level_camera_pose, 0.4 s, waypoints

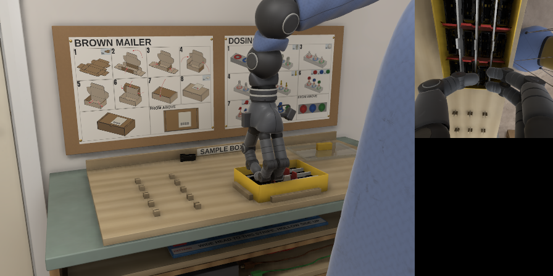R 120 305 831, -1 100 -1, 36 -1 -93, 14, tips 0 -21 160, 15 15 161, -15 15 160. Base. Camera 364, 0 25 97, 100 1 0
R530576458499600499536499407014t500500500i500500500m500500500 B500500500

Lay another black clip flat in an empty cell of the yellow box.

R530572458500600499536499407033t500491499i500513499m500512500
